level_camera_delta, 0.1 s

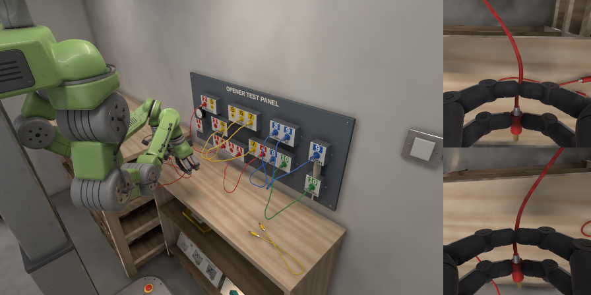R -172 668 935, 21 98 1, -62 12 78, 0, tips 18 -8 130, 18 5 130, -18 11 129, -18 -12 130. L -293 667 1062, 9 99 8, -65 0 76, 0, tips 18 7 130, 18 -5 130, -18 -12 129, -18 11 129. Base. Camera 805, -3 51 86, 100 6 0

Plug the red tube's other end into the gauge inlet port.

R500500500t500509493i500484490m500486493r500514491 L500500500t500490493i500515490m500514492r500487493 B500531500
